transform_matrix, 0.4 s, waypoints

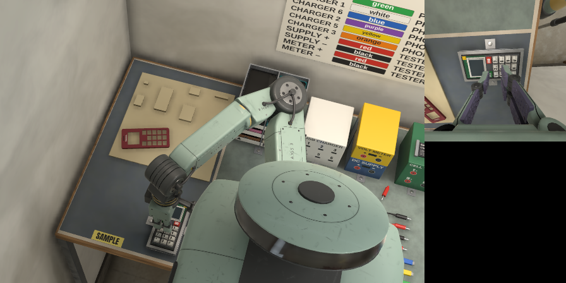R 277 293 62, 1 2 -100, -100 7 -1, 24. Base. Camera -330 93 1525, 50 9 -86, 26 -96 5
matrix: -0.067 -0.998 0.012 0.277 -0.998 0.067 0.016 0.293 -0.016 -0.011 -1.000 0.062; gripper: 0.024
base: 0.000 0.000 0.000

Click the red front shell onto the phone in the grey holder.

matrix: -0.611 -0.792 0.009 0.330 -0.792 0.611 0.015 0.321 -0.018 0.002 -1.000 0.071; gripper: 0.066
